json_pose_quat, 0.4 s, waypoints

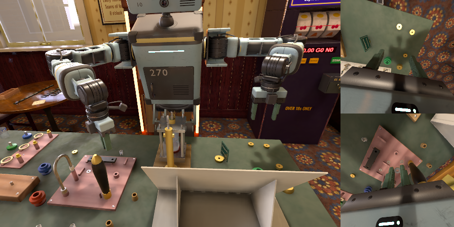R 543 -178 939, 0 0 -100, 65 76 0, 16. L 345 420 962, 0 0 -100, 0 100 0, 70. Base. Camera 1042 137 1346, -87 -13 -47, -12 99 -5
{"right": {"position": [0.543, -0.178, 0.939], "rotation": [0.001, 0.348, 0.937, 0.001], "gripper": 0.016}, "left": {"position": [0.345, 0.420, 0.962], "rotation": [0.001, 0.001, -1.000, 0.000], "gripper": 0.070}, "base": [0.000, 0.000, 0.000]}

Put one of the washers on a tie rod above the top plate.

{"right": {"position": [0.471, -0.067, 0.981], "rotation": [-0.001, 0.137, 0.991, 0.001], "gripper": 0.000}}
